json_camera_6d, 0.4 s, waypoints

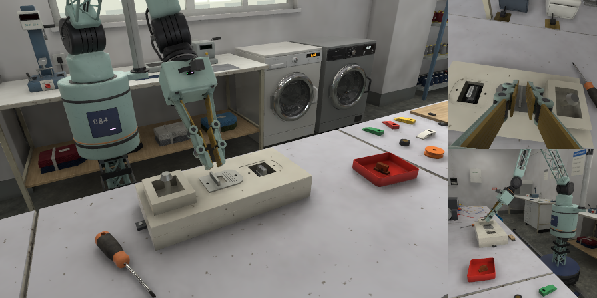R -26 20 702, 32 93 -18, -90 24 -36, 18. Camera 461, -5 -89 -45
{"arm": {"position": [-0.026, 0.020, 0.702], "rotation": [0.293, -0.275, -0.916, -0.902, 0.238, -0.360], "gripper": 0.018}}

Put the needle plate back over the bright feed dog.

{"arm": {"position": [-0.024, 0.049, 0.717], "rotation": [0.292, -0.275, -0.916, -0.904, 0.232, -0.358], "gripper": 0.018}}
